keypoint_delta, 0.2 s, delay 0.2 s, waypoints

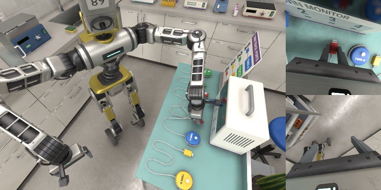R -293 649 141, 0 100 0, -80 0 -60, 110. L 281 696 367, 30 95 -13, -38 0 -92, 25. Base. Camera 731, -2 79 61, 100 2 0

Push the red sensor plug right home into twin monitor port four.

R500500500 L501512506491502489503502517 B499500500
